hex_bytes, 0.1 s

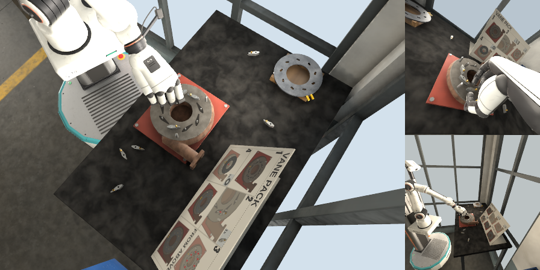R -111 824 417, 5 99 -9, 64 -10 -77, 14, tips 24 40 156, 25 88 157, 9 62 105, -14 57 93, -30 56 84. Base. Camera 881, 0 95 32, 100 0 0

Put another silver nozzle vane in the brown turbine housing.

7C98077BA8038037CBEC87FF80F7F6800800800800800800800800800800800800800800800
